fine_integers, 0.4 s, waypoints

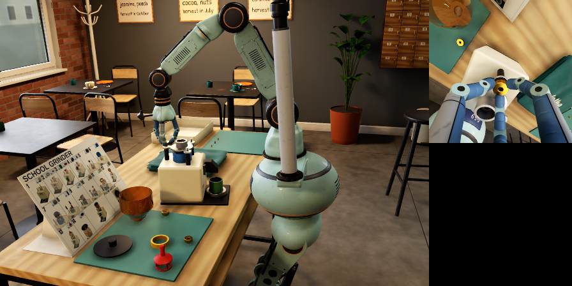R 429 92 238, -1 0 -100, 21 -98 0, 22, tips 0 -19 146, 16 10 146, -17 8 146. Base. Camera -233 1433 738, 31 -89 -33, -95 -31 -3
42911,9175,23842,-31217,-3331,104,2161,0,-1872,14610,1618,1007,14574,-1674,818,14589,0,0,0

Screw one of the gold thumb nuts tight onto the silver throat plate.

42927,9241,23753,-29171,11504,84,659,100,-495,13999,59,-7,13689,-391,-19,13975,-4,1,1
